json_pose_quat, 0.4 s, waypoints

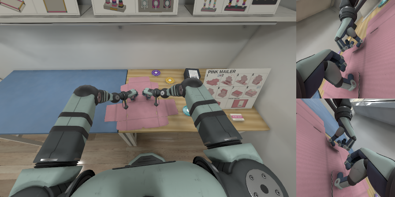R 606 -26 21, 24 33 -91, 51 76 41, 8, tips 13 10 91, 16 26 70, 5 37 62, -8 34 56. L 606 36 21, 24 -32 -92, -53 74 -40, 8, tips 12 -11 90, 16 -26 70, 5 -37 62, -8 -34 55. Base. Head -6 55. Camera 126 -7 675, 57 -6 -82, -10 -99 0
{"right": {"position": [0.606, -0.026, 0.021], "rotation": [0.066, 0.288, 0.935, 0.196], "gripper": 0.008, "thumb": [0.013, 0.010, 0.091], "index": [0.016, 0.026, 0.070], "middle": [0.005, 0.037, 0.062], "ring": [-0.008, 0.034, 0.056]}, "left": {"position": [0.606, 0.036, 0.021], "rotation": [0.067, -0.301, 0.931, -0.194], "gripper": 0.008, "thumb": [0.012, -0.011, 0.090], "index": [0.016, -0.026, 0.070], "middle": [0.005, -0.037, 0.062], "ring": [-0.008, -0.034, 0.055]}, "base": [0.000, 0.000, 0.000], "head": [-0.103, 0.961]}

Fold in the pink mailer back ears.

{"right": {"position": [0.604, -0.031, 0.032], "rotation": [0.053, 0.259, 0.949, 0.175], "gripper": 0.009, "ring": [-0.008, 0.034, 0.055]}, "left": {"position": [0.605, 0.041, 0.031], "rotation": [0.052, -0.271, 0.946, -0.169], "gripper": 0.009, "thumb": [0.013, -0.011, 0.091], "index": [0.016, -0.026, 0.069], "ring": [-0.008, -0.033, 0.056]}}
